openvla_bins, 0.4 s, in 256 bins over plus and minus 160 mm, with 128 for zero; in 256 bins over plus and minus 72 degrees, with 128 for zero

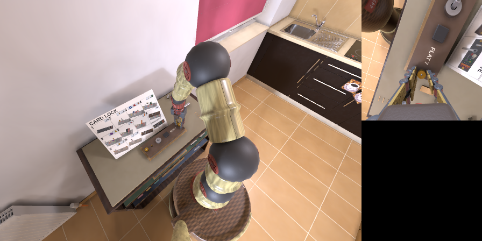R -11 22 971, 1 54 84, -93 -31 21, 29. Base. Camera 905, 0 -54 -84

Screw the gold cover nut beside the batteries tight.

129 128 128 128 106 94 56 128 128 128
